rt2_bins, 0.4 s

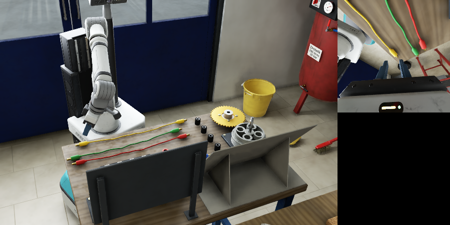R 325 -246 89, -30 -26 -92, 63 -78 1, 31. Base. Camera 1393 -790 1030, -59 55 -59, 67 74 3

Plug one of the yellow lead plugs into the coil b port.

0 123 132 116 110 151 176 182 128 128 128
